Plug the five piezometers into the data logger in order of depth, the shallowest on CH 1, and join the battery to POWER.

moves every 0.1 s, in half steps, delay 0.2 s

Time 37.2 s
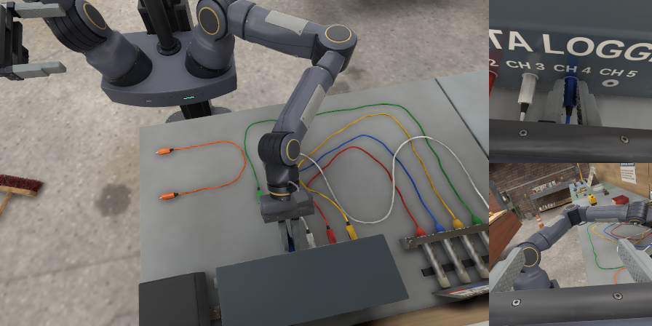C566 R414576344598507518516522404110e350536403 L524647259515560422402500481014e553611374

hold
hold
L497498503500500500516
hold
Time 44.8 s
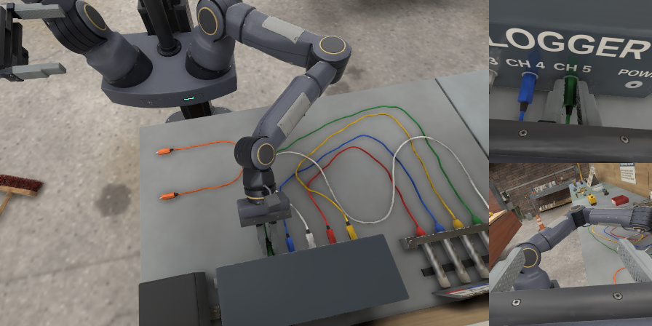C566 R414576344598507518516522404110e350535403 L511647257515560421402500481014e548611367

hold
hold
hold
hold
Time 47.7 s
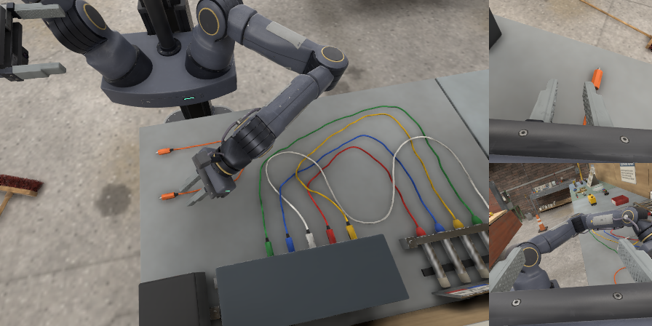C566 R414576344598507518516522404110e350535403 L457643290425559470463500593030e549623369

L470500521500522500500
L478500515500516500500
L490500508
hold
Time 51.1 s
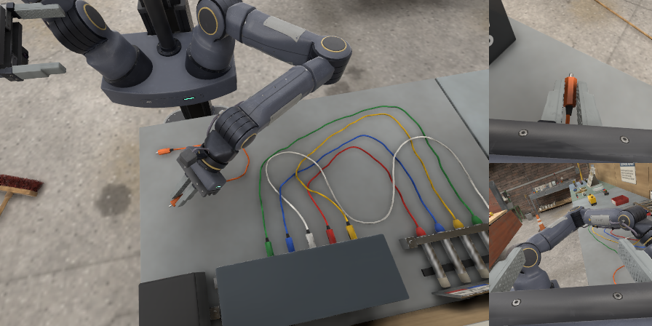C566 R414576344598507518516522404110e350535403 L457640283440560447434500575014e549608369

L530498477500464500500e495476498
L530498479500462500500e493490492
L528500480500462500500e490498487
L530498479500462500500
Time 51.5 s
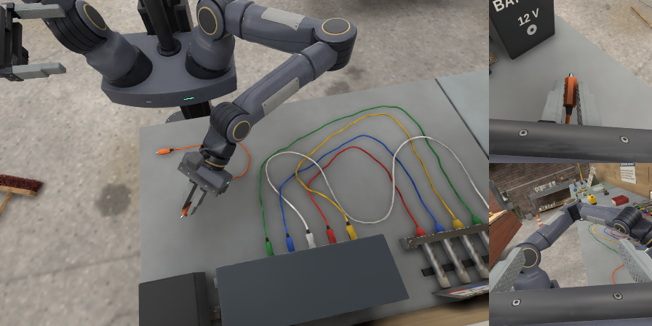C566 R414576344598507518516522404110e350535403 L464640278457560432415500553014e548602368

L531500481500462500500
L529500482500462500500
L531500481500462500500
L531498481500462500500
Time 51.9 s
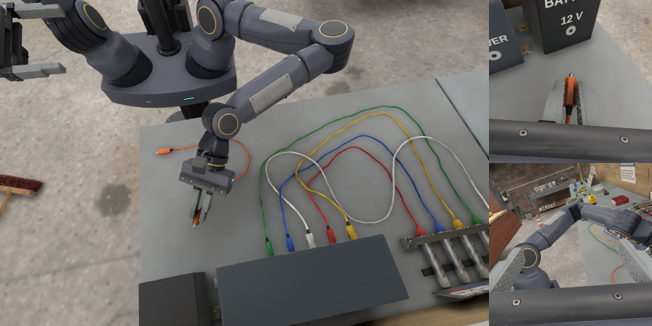C566 R414576344598507518516522404110e350535403 L472641273481560422403500524014e545602365

L534498482500462500500e478510472
L537500479500462500500e479506474
L545502473500464500500e477504475
L555506460500472500500
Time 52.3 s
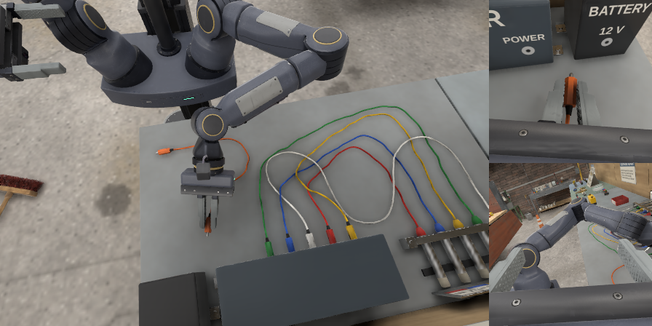C566 R414576344598507518516522404110e350535403 L478641269501560420400500499014e541602359

L561516454500484500500
L542526466
L519532484
L503522497
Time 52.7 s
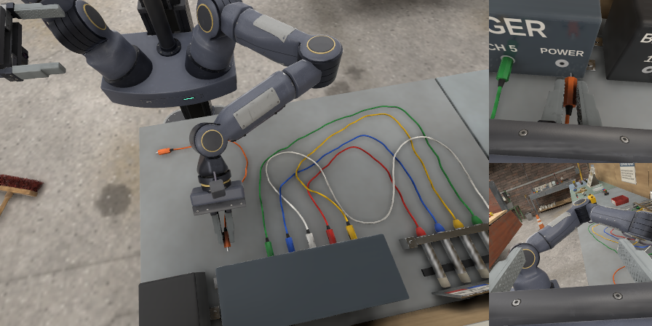C566 R414576344598507518516522404110e350535403 L490643260515560422402500481014e540605357

hold
hold
hold
L500496496500498500500
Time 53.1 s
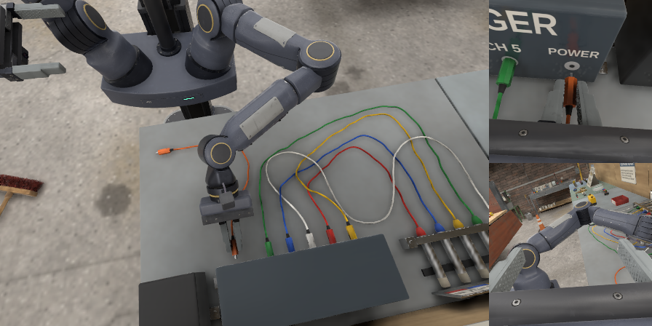C566 R414576344598507518516522404110e350535403 L491648258515560421402500482014e540607357

L501496491
L502498488
L503498486
L504496483
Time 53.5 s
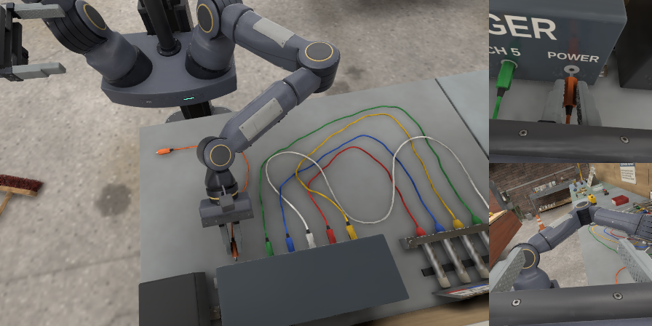C566 R414576344598507518516522404110e350535403 L491647256516560422402500481014e539607356

L503492481
L504490479
L505488476
hold
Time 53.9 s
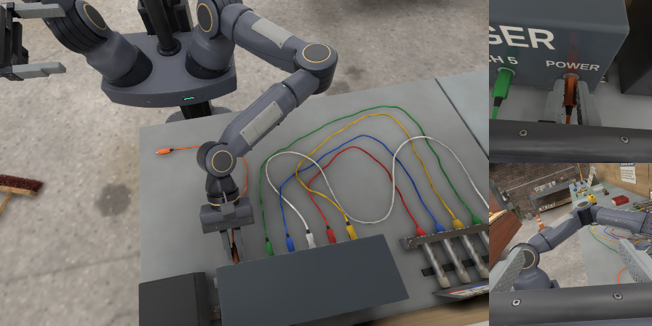C566 R414576344598507518516522404110e350535403 L492647253515562423402500481014e537606355

L505488485493500499500
L502492495
L501496502
L500498504
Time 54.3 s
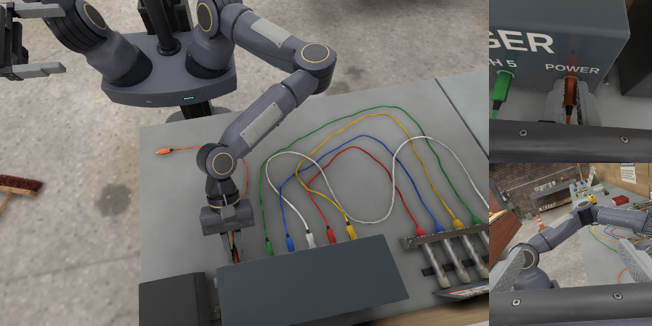C566 R414576344598507518516522404110e350535403 L492647253515562423402500481014e537606354

hold
hold
hold
hold
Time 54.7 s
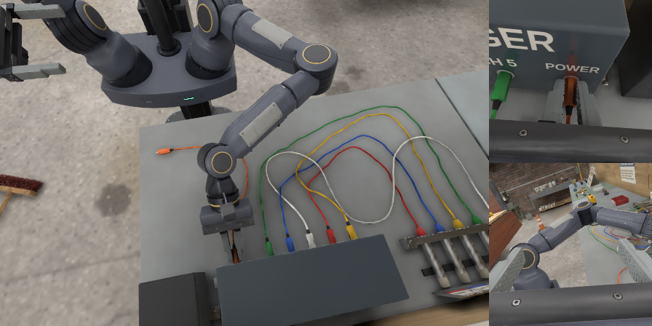C566 R414576344598507518516522404110e350535403 L492647253516560422402500481014e537607355

L500496504
hold
hold
L500496504500500500516
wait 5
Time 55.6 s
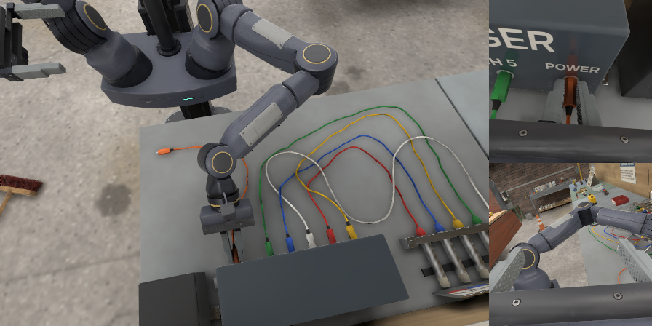C566 R414576344598507518516522404110e350535403 L492647253515560422402500481023e538606355

hold
hold
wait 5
L495480515e507496508
L491462530500504500500
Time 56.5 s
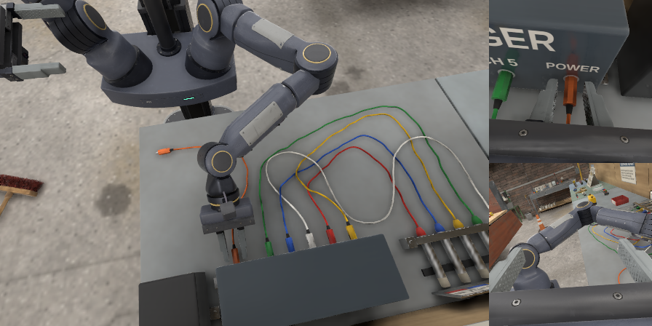C566 R414576344598507518516522404110e350535403 L492647253516560422402500481030e537606355

L478462548500516500500
L465474557500528500500
L461490559500534500500
L460498555500536500500
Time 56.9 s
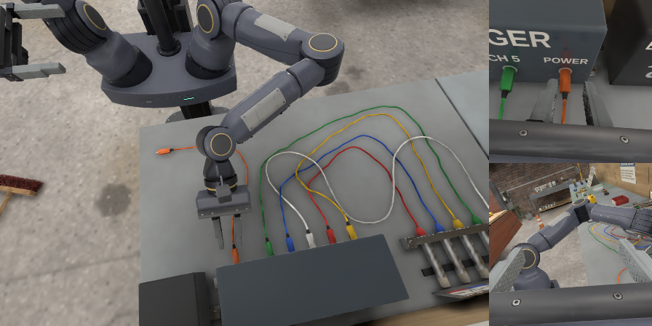C566 R414576344598507518516522404110e350535403 L486640264504560420400500495030e542602361

L459502553500536500500e527504534
L458502556500536500500
L459502558500536500500
L461502557500536500500
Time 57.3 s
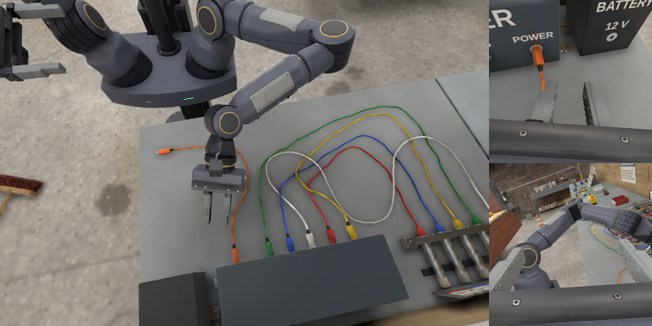C566 R414576344598507518516522404110e350535403 L478641275485560421402500519030e548602369

L460502555501536502500
L461502557500536500500e517496530
L461502557500536500500e512496525
L459502558502536499500e512490523
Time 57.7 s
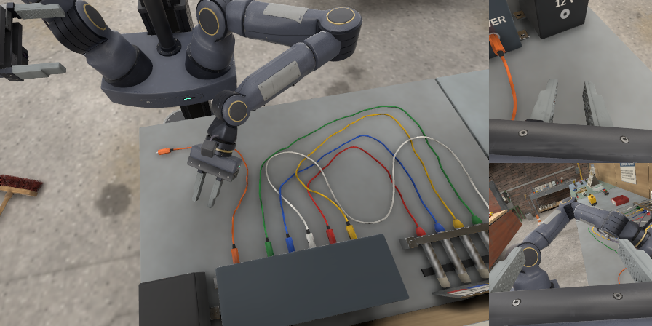C566 R414576344598507518516522404110e350535403 L468642288462560430412501548030e552600376

L459502560500536500500
L459502560500536500500
L461502559500536500500e507508512
L461502559500536500500e510526509
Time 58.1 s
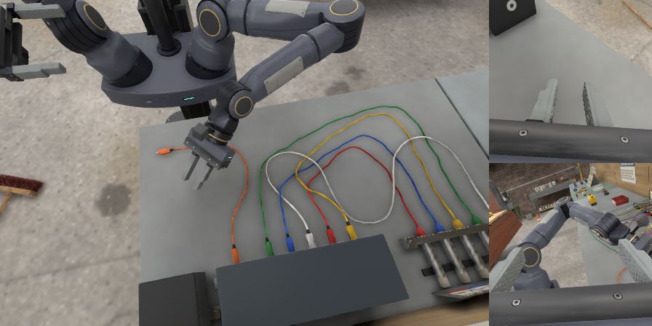C566 R414576344598507518516522404110e350535403 L461642300446560441426501567030e554598381

L463504558502536499500
L463502558502536499500
L460502561500536500500
L462502561500536500500
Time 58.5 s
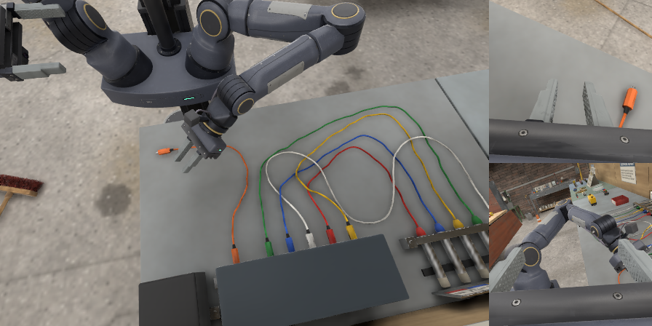C566 R414576344598507518516522404110e350535403 L452643312433561458447500585030e556604382

L466502559500534500500
L470502553500532500500
L476502542500526500500
L483500528500516500500
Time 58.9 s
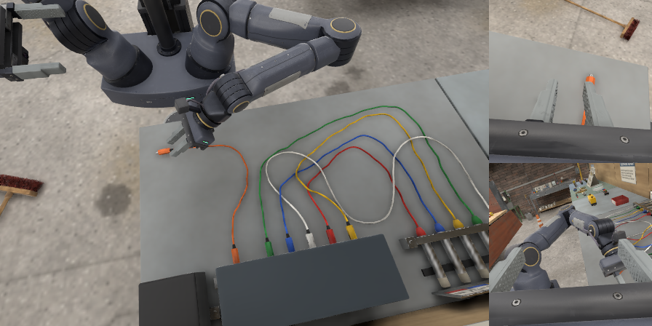C566 R414576344598507518516522404110e350535403 L445644325424561477471500596030e556612380

L492500516500508500500
hold
hold
L498498501
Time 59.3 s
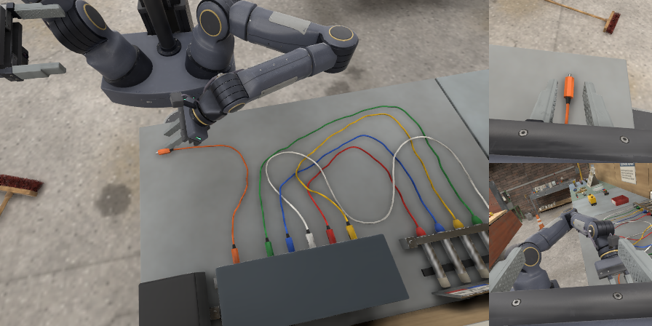C566 R414576344598507518516522404110e350535403 L443644328422561482478500598030e555614379

hold
L494506500500500500495
L482520499
L472534496e485520474
L467546494e480524467
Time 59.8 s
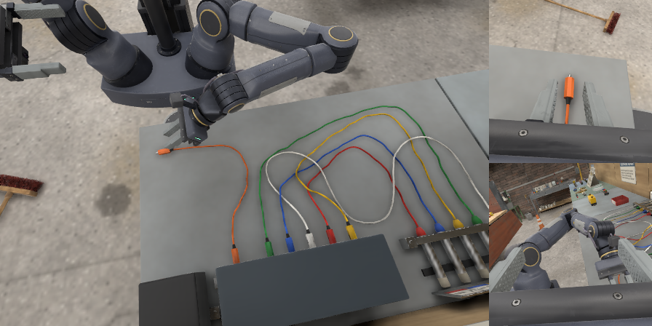C566 R414576344598507518516522404110e350535403 L441646328422561483478500598030e554614377

L474546495
L484538498500500500500
L494524500
hold
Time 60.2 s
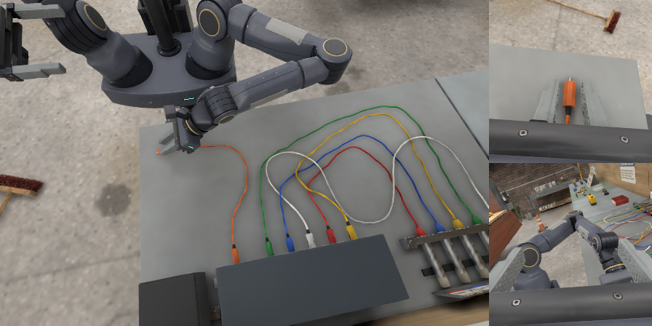C566 R414576344598507518516522404110e350536403 L436655327422561483478500598025e551619372

L501500502
L501498502500500500475
hold
hold
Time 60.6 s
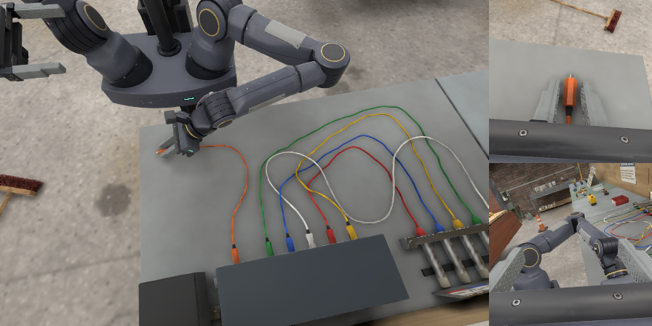C566 R414576344598507518516522404110e350536403 L435657327422560483478500598025e551620371

hold
hold
hold
hold
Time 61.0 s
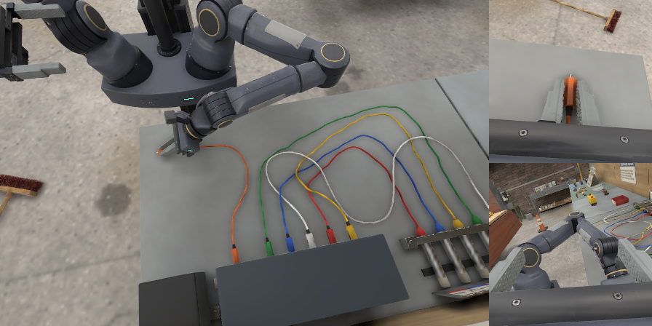C566 R414576344598507518516522404110e350536403 L435657327422560483478499598014e551620371

hold
L505472502
L512444502
L516428496500494500500
L517424484500486500500
L516448465500474500500
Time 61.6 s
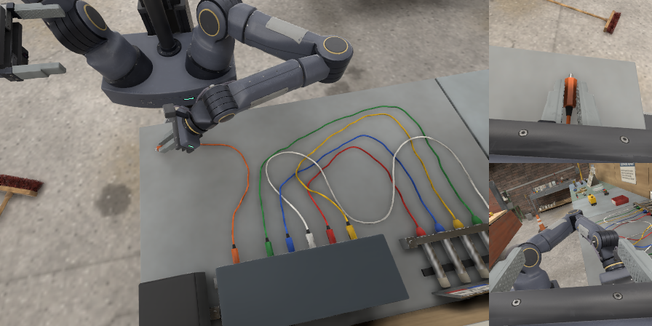C566 R414576344598507518516522404110e350536403 L438644326423561480475500597014e552613373

L512480450500466500500e496446502
L512496445500464500500e490446496
L512498443498462501500e484440493
L512500445498460501500e478442489
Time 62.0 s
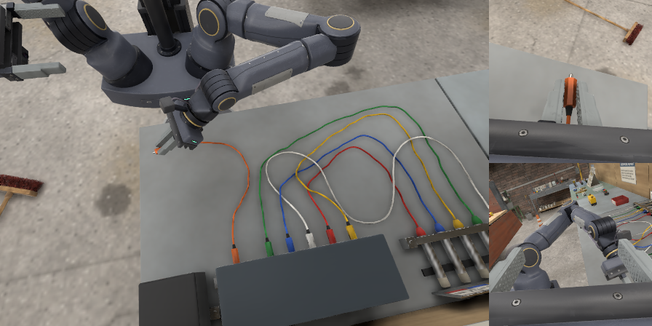C566 R414576344598507518516522404110e350535403 L441640316429561465455499589014e551601374

L512500445500460500500e477458481
L513498447500462500500e479484476
L514498445500462500500e482502471
L515500446500462500500e479516465
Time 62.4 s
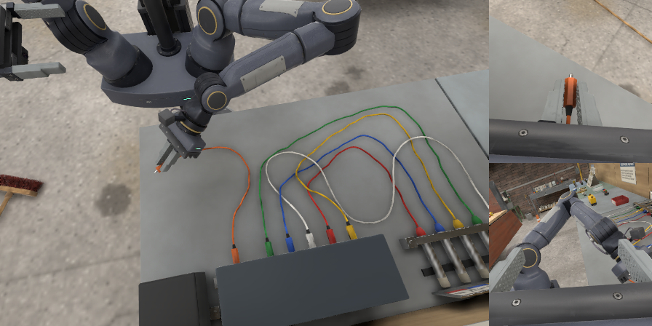C566 R414576344598507518516522404110e350535403 L444640304442561445431500572014e547592370

L516498448500462500500e479520463
L516498448500462500500
L514498449500462500500
L515500451500462500500
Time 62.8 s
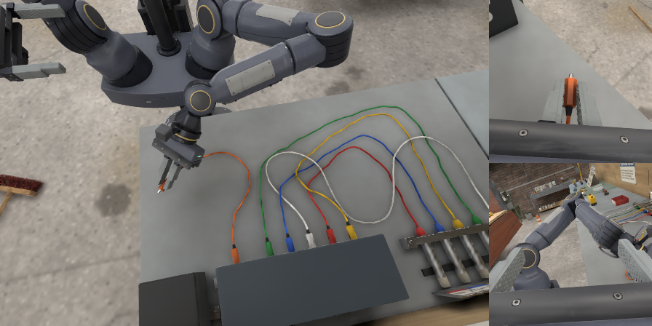C566 R414576344598507518516522404110e350535403 L448640290463561430412499547014e542595362

L515500451500462500500
L516500450499462498500
L516498450499462498500e456510460
L515498453500462500500
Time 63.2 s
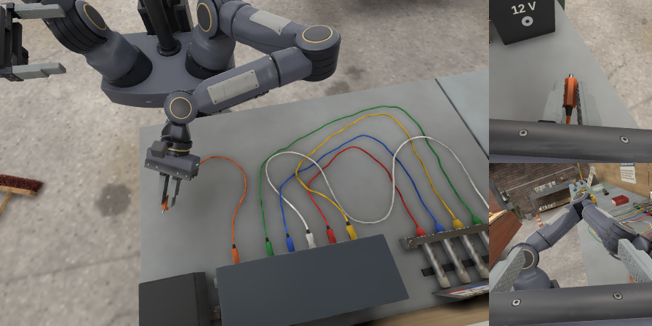C566 R414576344598507518516522404110e350535403 L451641280482561423403500523014e534596354

L515500453500462500500
L517498446497462499500
L518500439498464501500
L519506425500474500500
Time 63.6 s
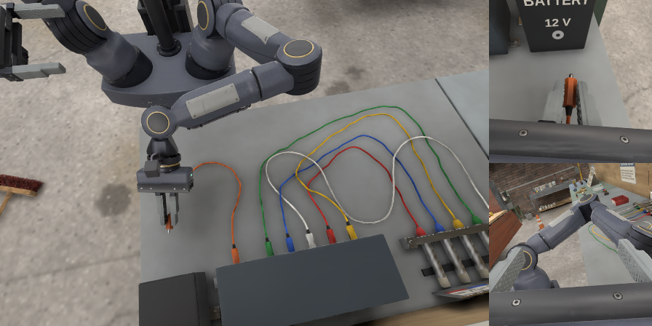C566 R414576344598507518516522404110e350535403 L455641266507561421400500490014e523598345

L518516422500488500500
L512526443500496500500
L505532474
L501522493
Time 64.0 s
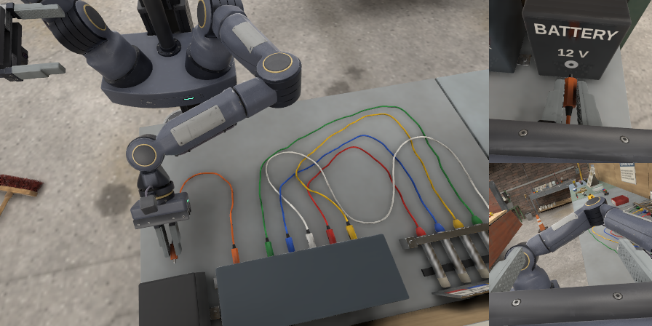C566 R414576344598507518516522404110e350535403 L458644253515561422402500481014e515601340

hold
hold
hold
L501498497e499510498
L501498491
